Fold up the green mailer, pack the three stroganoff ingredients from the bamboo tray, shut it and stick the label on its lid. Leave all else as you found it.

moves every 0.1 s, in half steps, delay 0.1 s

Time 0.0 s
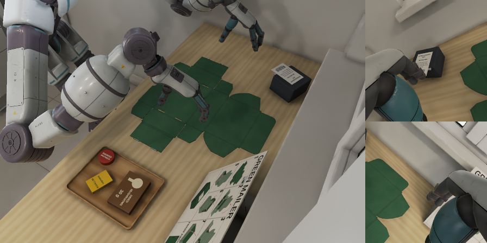C551 R497679411499600500594501467119t521486652i530630654m506630655e384686381 L556688508500600500406500533119t522514652i530370654m506370654e502700606

hold
R500502500
L500502500
Re493492504 Le493492504
Re488486505 L500502500e488486508
R500500500e486484508 Le485482511
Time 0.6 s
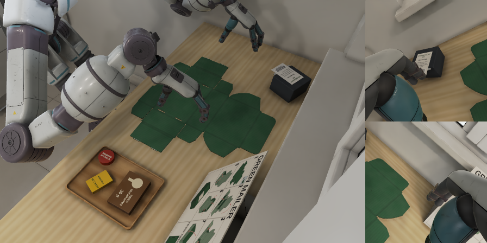C551 R498679410499600500594501467119t521486652i530630654m506630655e383684381 L556688508500600500406500533119t522514652i530370654m506370654e501698607

R499506501e483484508 L499506501e483484511
Re480478510 Le481478512
R500504500e478474512 L500504500e478472515
Re477472513 Le475468515
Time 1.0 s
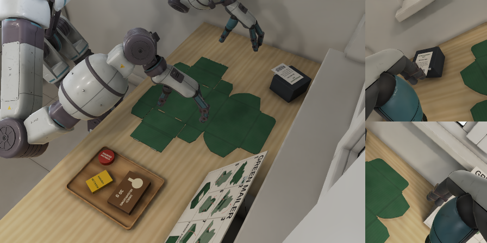C551 R498679411499600500595501467119t521486652i530630654m506630655e379680383 L556689508500600500406500533119t522514652i530370654m506370654e497693609

Re475470515 Le474466516
Re475468515 L500504500e472464514
Re475466515 Le472462514
Re477466516 Le472460514
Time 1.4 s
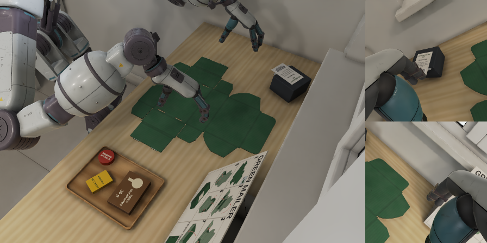C551 R498680411499600500594501467119t521486652i530630654m506630655e374675386 L556689508500600500406500533119t522514652i530370654m506370654e493687611

L500498500500500500500
L499494499
R507442499
hold
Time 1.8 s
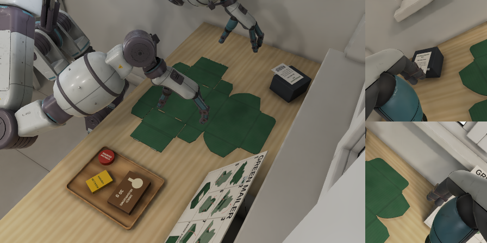C551 R497679411499600500594501467119t521486652i530630654m506630654e375675385 L556689508500600500406500533119t522514652i530370654m506370654e493688611

hold
B499499499
B497495498
B492488496
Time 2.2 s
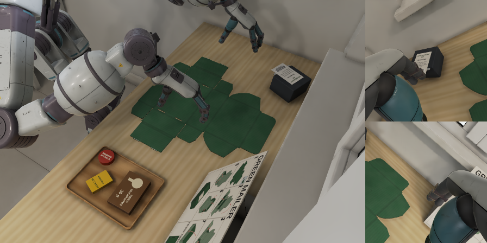C551 R497680410499600500594501467119t521486652i530630654m506630654e374675385 L556689508500600500406500533119t522514652i530370654m506370654e493688611

B487480494
B482474491
B478469489
B476467489
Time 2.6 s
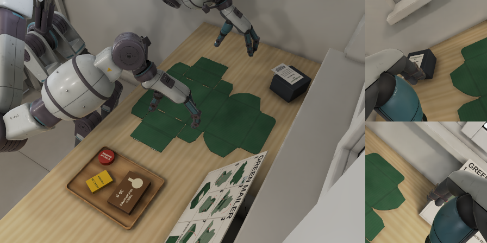C551 R486680402499600500594501465119t521486652i530630654m506630654e361675378 L547689498500600500406500535119t522514652i530370654m506370654e485688601

B476466489
B477467489
B478469489
B481473491
